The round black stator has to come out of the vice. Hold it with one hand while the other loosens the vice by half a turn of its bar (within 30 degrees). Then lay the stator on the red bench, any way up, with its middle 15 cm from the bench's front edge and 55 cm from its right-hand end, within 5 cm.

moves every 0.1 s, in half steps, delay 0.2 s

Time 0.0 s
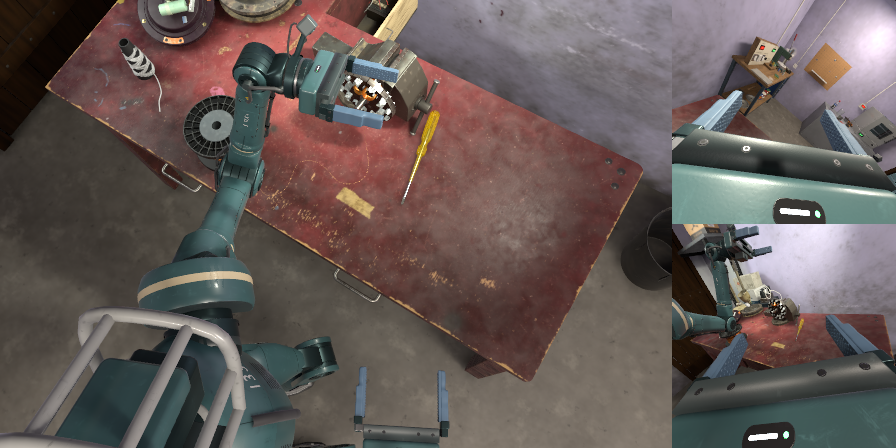C571 R500726260505507600600500495110e474787175 L499691359596507473478460411110e423758359

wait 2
L503496493500502498500
L506488485501506494500
L511478476503510490500e503492504
L514470468504512487500e501488508
L516464459504516483500e503488508
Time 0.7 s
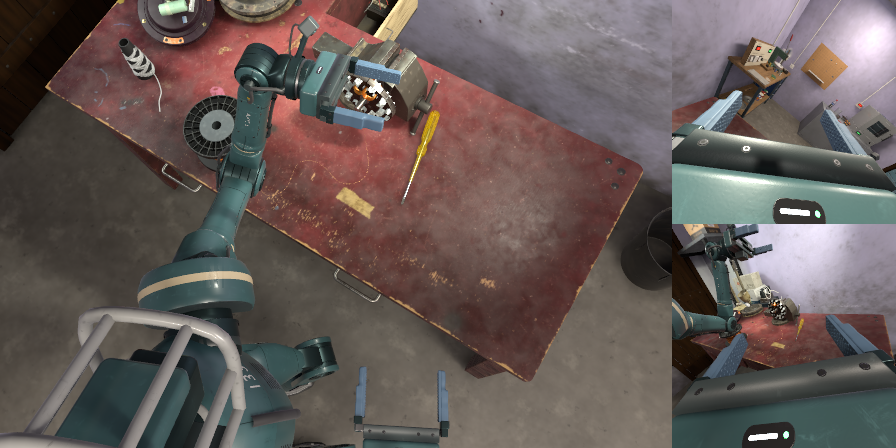C571 R500726260505507600600500495110e474787175 L500689357595504470474461411110e424758359

L517458451501518480500e507486507
L516452445501520478500e507482509
L516448439498522474500e509482509
L515444437494522473500e509480509
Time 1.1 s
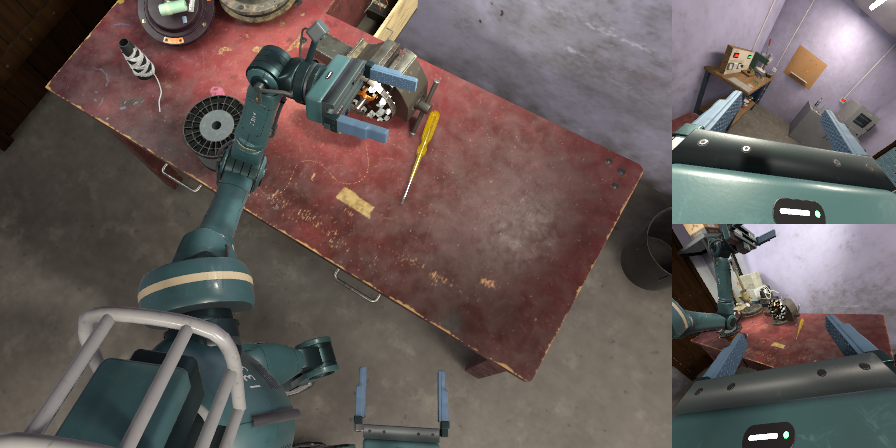C571 R500726260505507600600500495110e474787175 L504681348591493459459468415110e424755360

L514442439492522473500e511480508
L512440442488522473500e510476511
L513440450482518474500e506474511
L516444459478514475500e504474512
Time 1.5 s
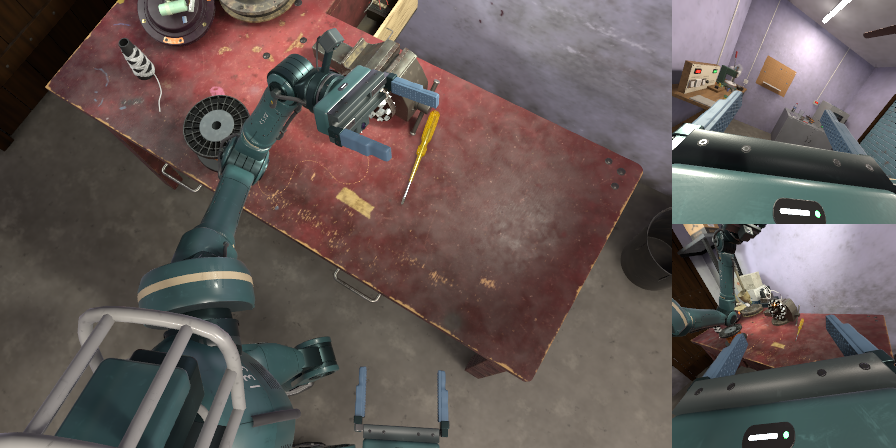C571 R500726260505507600600500495110e474787175 L507669334580474445440475424110e426750363

L520448471473510478500e502470512
L528456486469506482500e505474509
L535464501466498489500e505472509
L545474516463490493500e503470510
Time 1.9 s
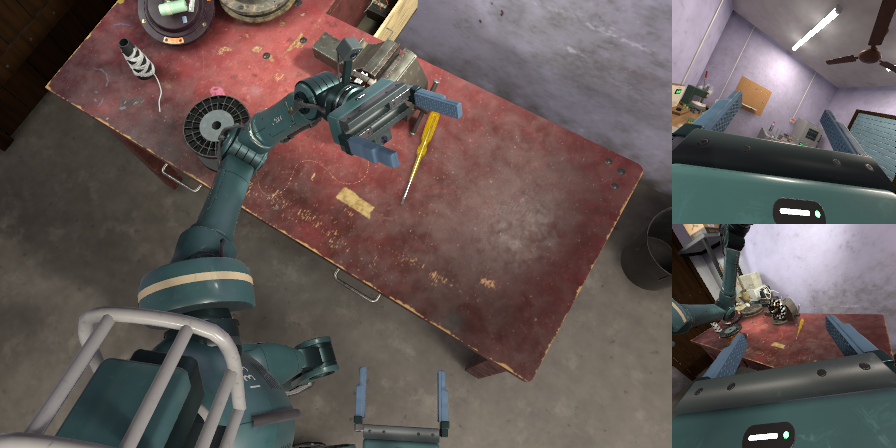C571 R500726260505507600600500495110e474787175 L511657326568452445428474435110e427744365

L551486531461484497500e505472507
L559498544462476503500e511476505
L566516553463468509500e511474505
L571538559466462519500e511474505
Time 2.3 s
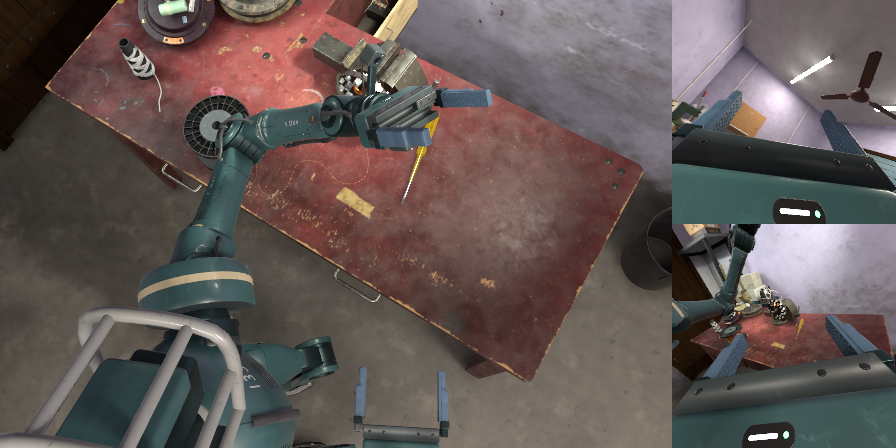C571 R500726260505507600600500495110e474787175 L520652330569436465432460439110e429738367

L568558565471458526500e507472505
L567584569475456538500e505472505
L559602572480454545500e507476503
L546618568485454551500e505476503
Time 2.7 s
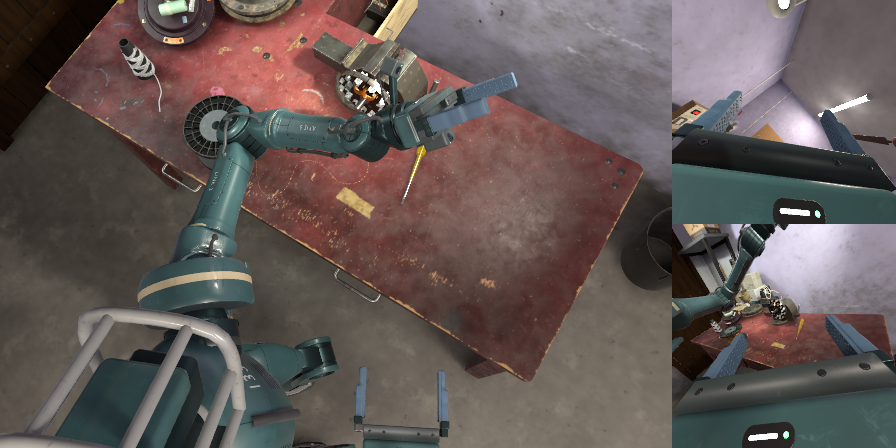C571 R500726260505507600600500495110e474787175 L536662343583444502458436435110e431732368

L530632566490454556500e501474504
L513642563495456561500e499474504
L494642559497460565500e500480502
L477640554499462567500e500484502
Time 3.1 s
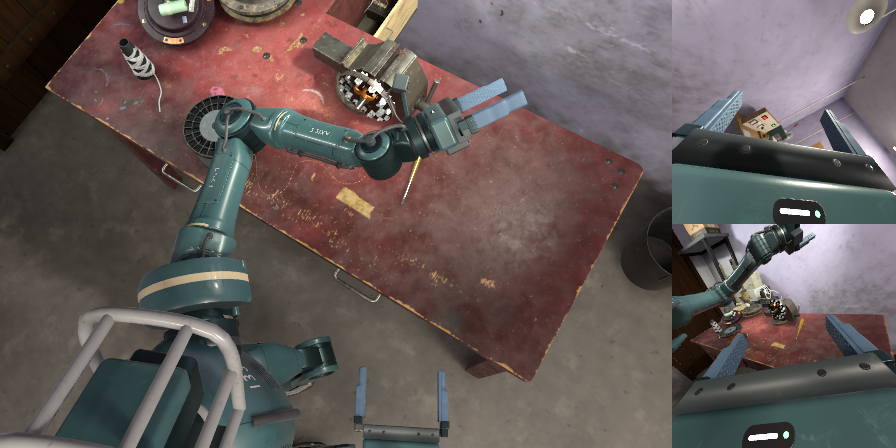C571 R500726260505507600600500495110e474787175 L544688358591480536508423436110e432727369

L460632546499466567500e500482502
L449620540501470564500e500480502
L438610535503474564500e502486500
L434594530503478560500e500490500
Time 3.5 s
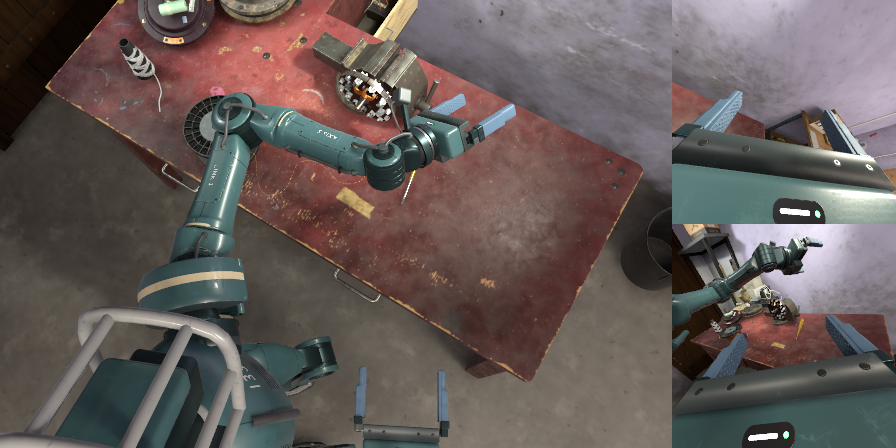C571 R500726260505507600600500495110e474787175 L539717369577522559559440446110e431723369

L432582522500480557500e498486502
L436566517501484548500e502486500
L439554515500486544500e500496500
L447542510499490536500e500496500
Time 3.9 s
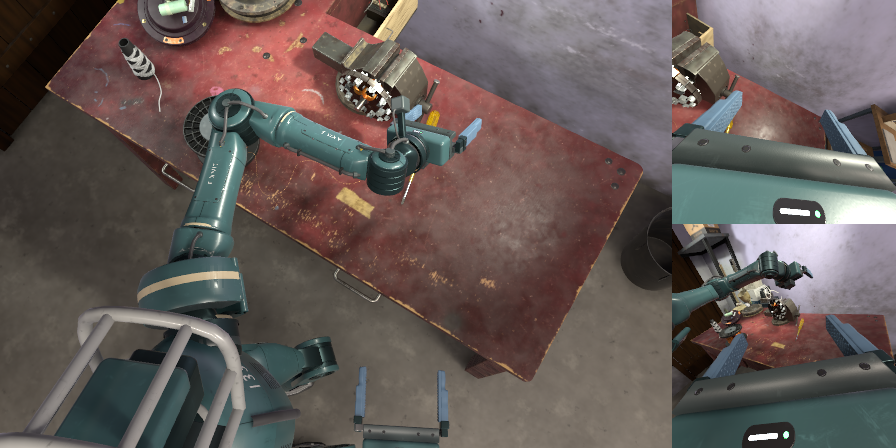C571 R500726260505507600600500495110e474787175 L525737375551550570586473457110e431720370

L456532506500492530500e500496500
L466522505501494522500e502494500
L478514503500496514500
L490504501499498506500
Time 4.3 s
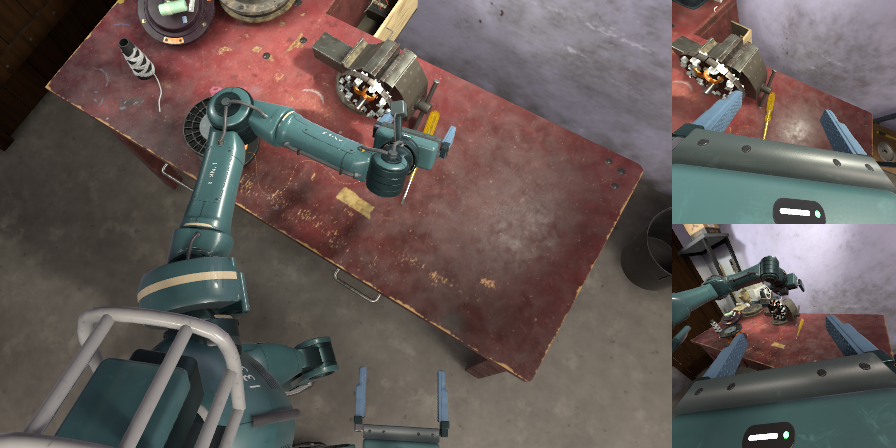C571 R500726260505507600600500495110e474787175 L514745377532560574593496463110e430719370

L498502500
hold
hold
hold
R500502500 L500502500
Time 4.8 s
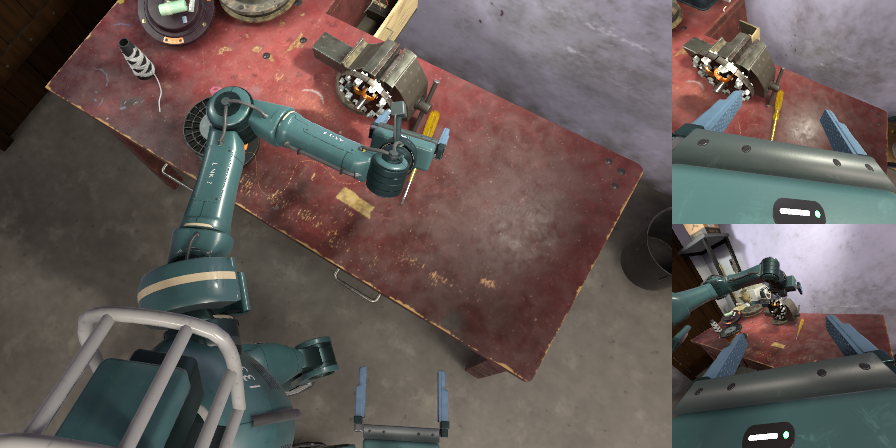C571 R500726260505507600600500495110e474787175 L512747377528562574594500465110e430718370

R500510500e500510500 L500510500e500510500
R500522500e502522500 L500520500e500522500
R500532500e502532502 L500530500e500532500
R500538500e500538500 L500540500e500538500
R500548500e493544497 L500550500e500542500
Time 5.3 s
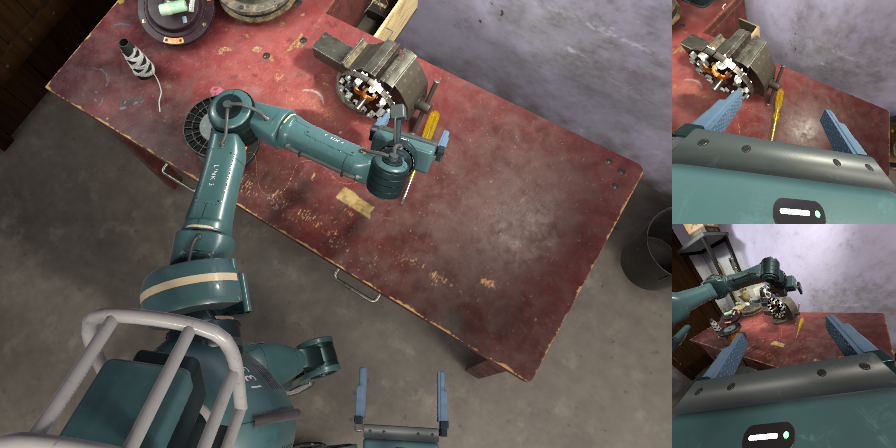C571 R500729260505507600600500495110e474789175 L512750377528562574594500465110e430721370

R500552500e491546495 L500552500e500544500
R500550500e493546497 L500546500e500544500
R500544500e500542500 L500542500e500544500
R500542500e502542502 L500542500e500544500
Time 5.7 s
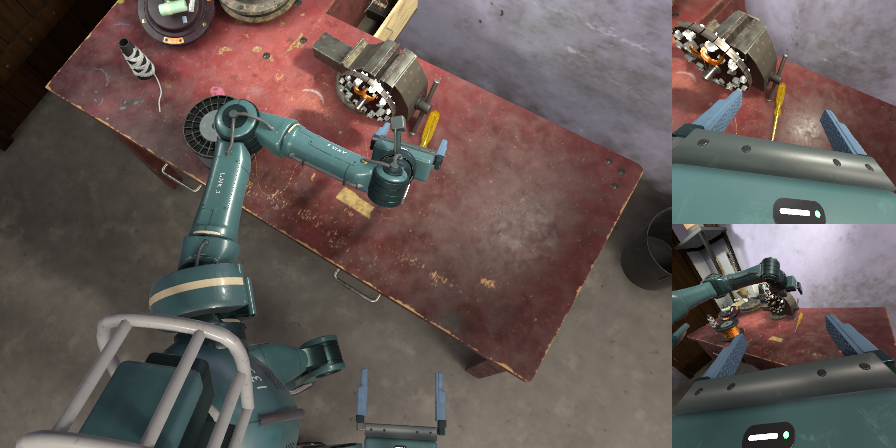C571 R500740260505507600600500495110e472798174 L512760377528562574594500465110e430729370

R500542500e502542502 L500542500e500544500
R500542500e500542500 L500542500e500542500
R500540500e502542500 L500540500e500542500
R500542500e502542500 L500542500e500542500
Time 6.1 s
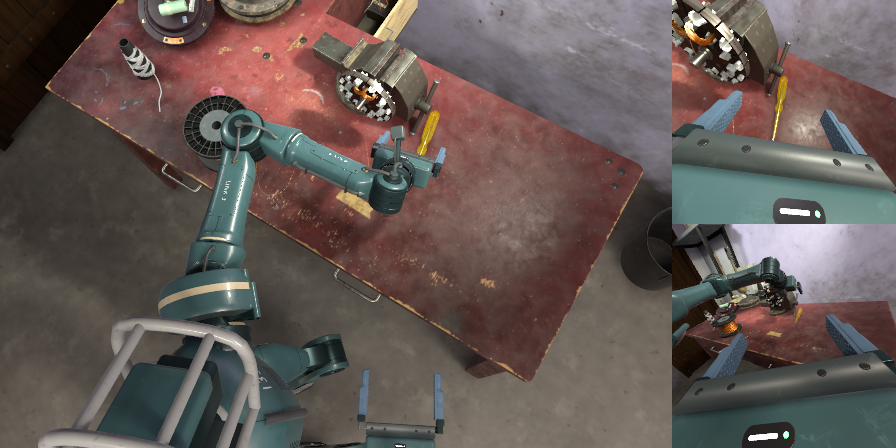C571 R500749260505507600600500495110e472808174 L512769377528562574594500465110e430739370

R500542500e500542500 L500542500e500542500
R500544500e498542500 L500544500e500542500
R500542500e500542500 L500542500e500542500
R500540500e502542502 L500540500e500542500
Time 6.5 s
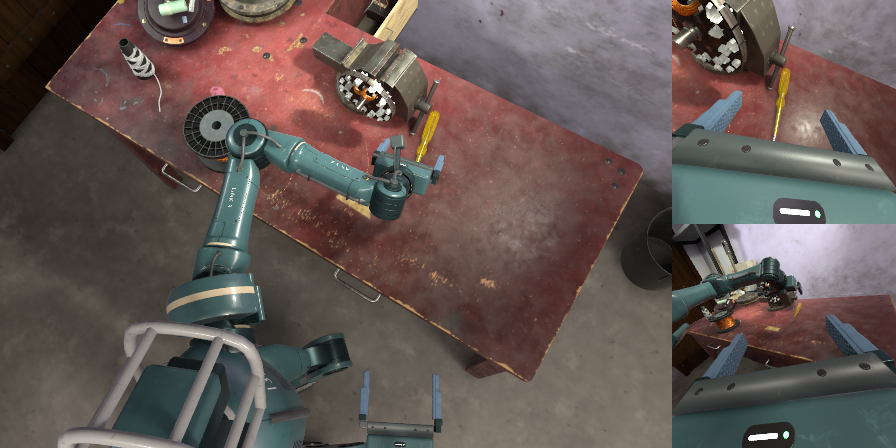C571 R500758260505507600600500495110e472817174 L512779377528562574594500465110e430748370

R500542500e502542500 L500542500e500542500
R500542500e500542500 L500542500e500542500
R500542500e500542500 L500542500e500542500
R500540500e500542500 L500540500e500542500
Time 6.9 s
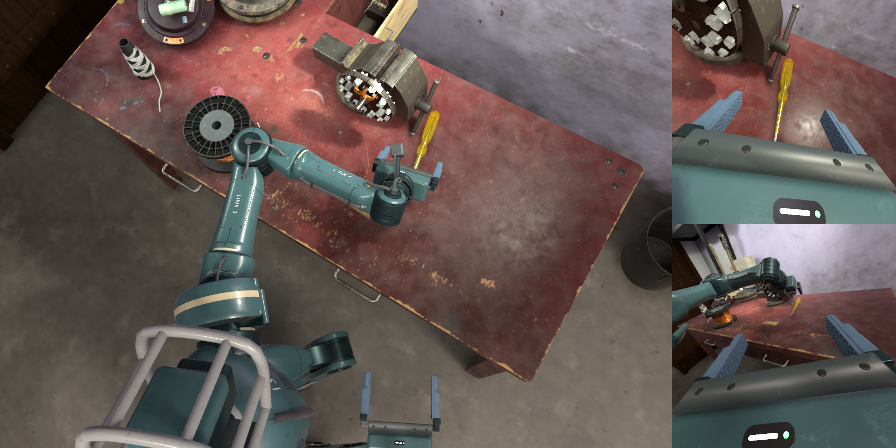C571 R500767260505507600600500495110e472826174 L512788377528562574594500465110e430757370

R500538500e502540502 L500538500e500540500
R500532500e509538505 L500534500e500538500
R500524500e513530506 L500524500e500532500
R500512500e508516503 L500512500e500518500
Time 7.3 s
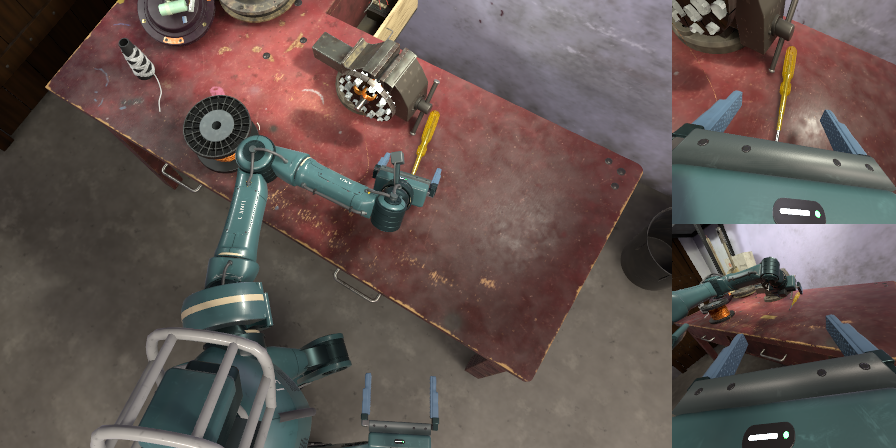C571 R500776260505507600600500495110e472835174 L512796377528562574594500465110e430766370

hold
hold
hold
hold
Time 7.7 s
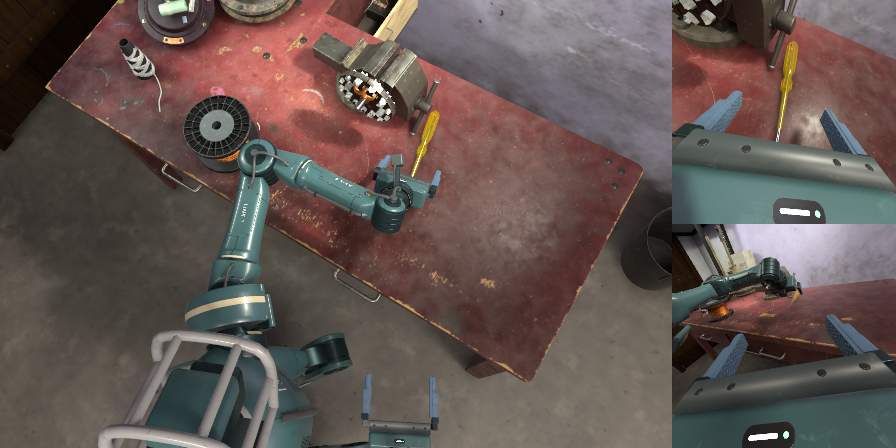C571 R500778260505507600600500495110e474839175 L512798377528562574594500465110e430770370

R500500502500500500460 L500502502500500500460
R500498516500500500460 L506508515500500500460
R501492532498502500460 L514514530500500500460
R503488548496504501500 L520522544500502500460
R502486558 L525526549500502500460
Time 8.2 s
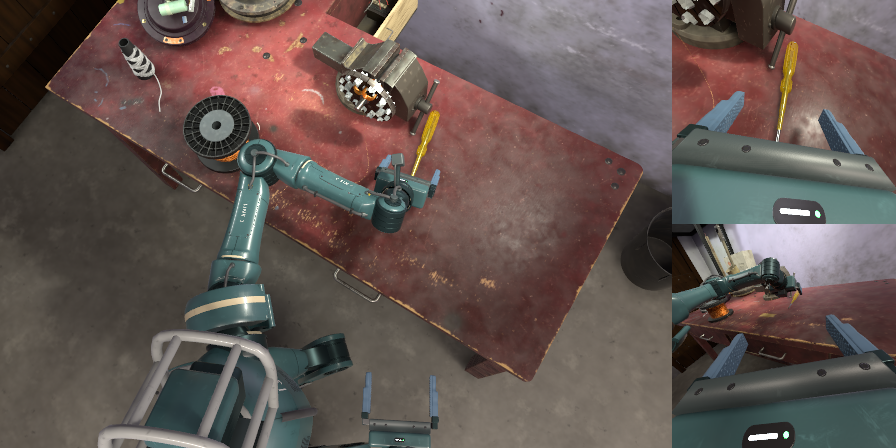C571 R500778261505507600600500495110e475839176 L513799379528561574594500465100e430770370

R503486562496502501460 L521530549500502500460
R503486560496504501460 L518532542500502500463
R501484561496504501460 L513528535500500500500
R501484561496504501460e515480561 L510522525500500500460
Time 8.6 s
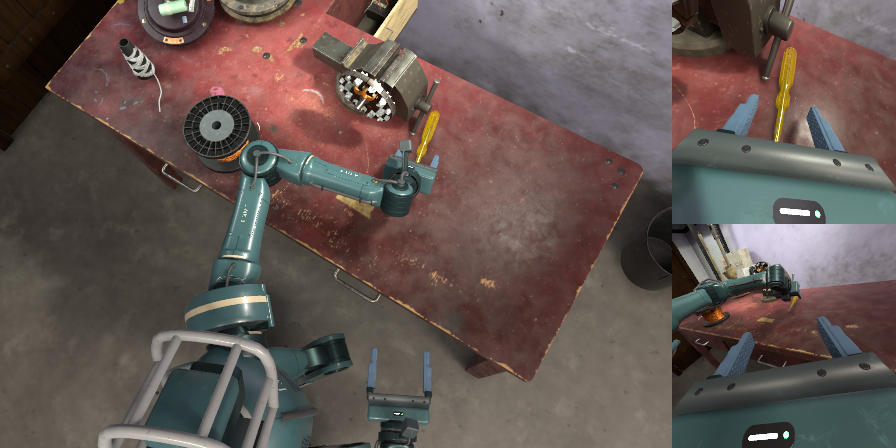C571 R500775273507509599600500493084e481836186 L518804389528562573593500464064e430772370

R503486562496504501462 L506512513500500500460
R503486562 L503504504500500500463
R503486560498502500500
R501488561496504501500e522470537
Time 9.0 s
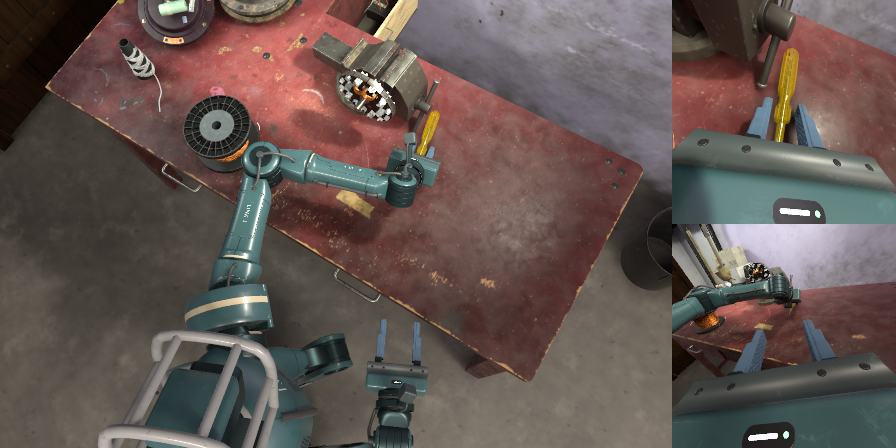C571 R501772286509512599600501490048e485831199 L520809394528562573593500464028e431773370

R503490560e530466526
R504492558498502498500e533464518 L500498498
R504492556498502498500e538460511 L497494490494498501500
R504494556498502500500e538456509 L491486479488496504500
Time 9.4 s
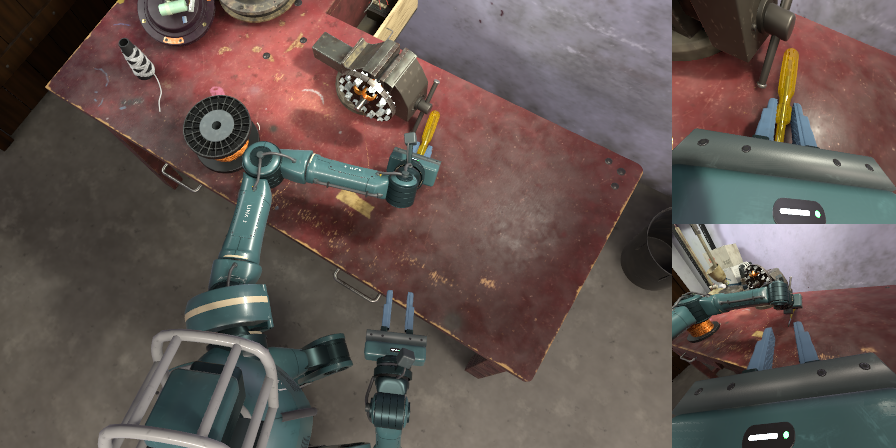C571 R501769300511515598599501488028e489825207 L520809394528562573593500464020e431773370

R504498556498502500500e525464517 L487478467485494506500
R504500556e517468522 L484474462481492507500
R504502554500502500500e519466518 L482472460477492507500
R505504552e520464513 L482472460475490508500
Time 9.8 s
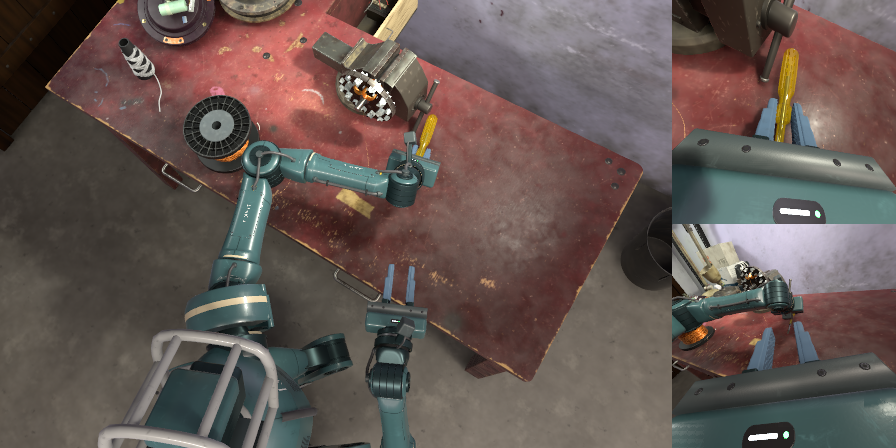C571 R502768312513517598599500487028e496816210 L518806390525568569594500466020e432772369

R505506552e518464514 L485472466475490508500
R507510551e516466514 L486476474475490508500
R507512549e514466514 L487478482475490508500
R507512548e512464516 L488480488475488506500
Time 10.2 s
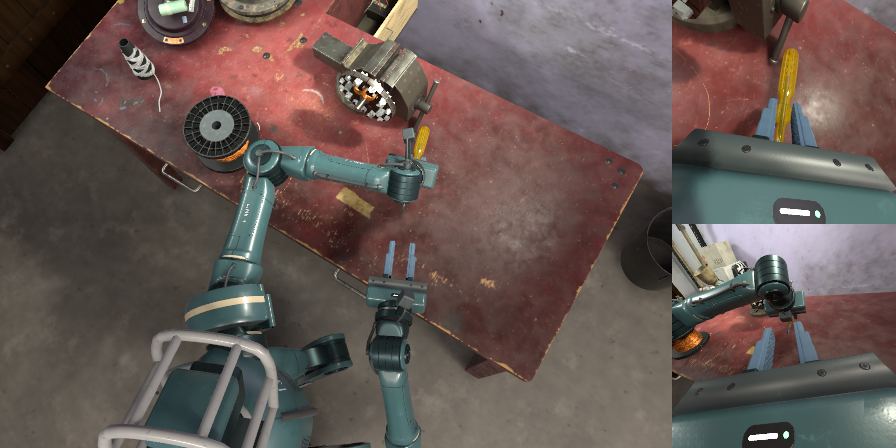C571 R503769324514517598599500486028e500809214 L515801382517580557596500473020e434769369

R505512548e510464517 L491482493475488506500
R505512548e509464519 L493484497477490505500
R506512540e507466517 L494486499480490505500
R504508530 L494490501484492502500
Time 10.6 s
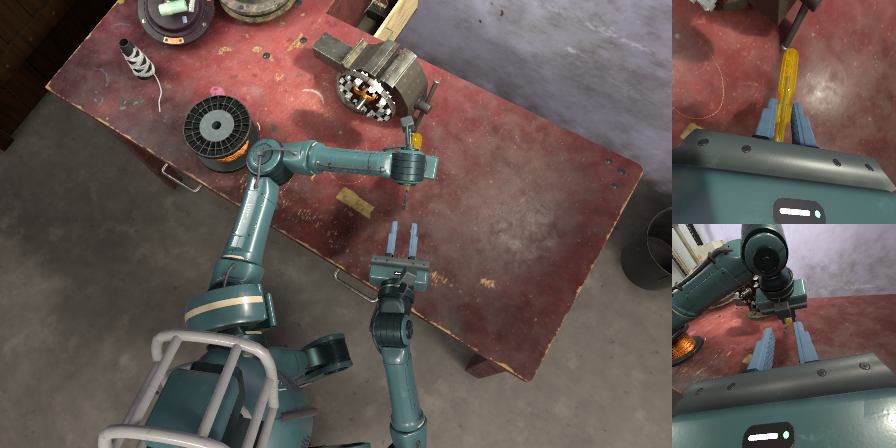C571 R505771335514517598599500486028e503801217 L512796379509591541598500481020e437768369

R502504516 L498494500
hold
L500500500500500502500
hold
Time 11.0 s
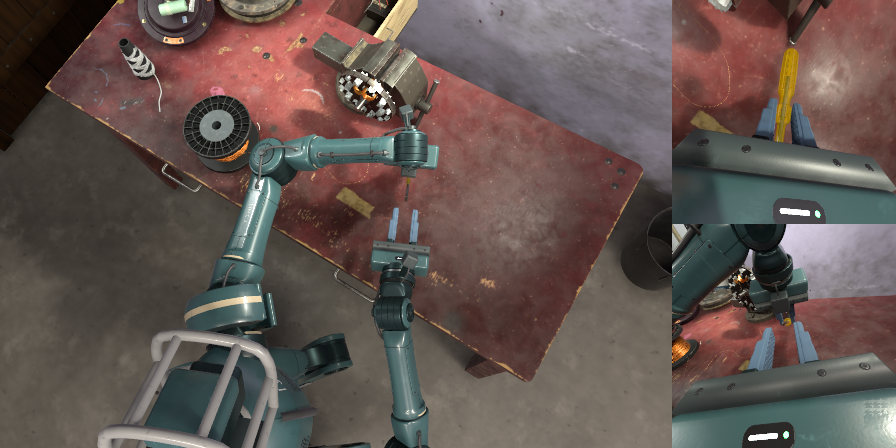C571 R506773341514517598599500486028e503796220 L511794379505595531599500486020e438767368

R500500500 L500500500500500500500
R501502506500500500494
R502508528e497484519
R503514552e494466531
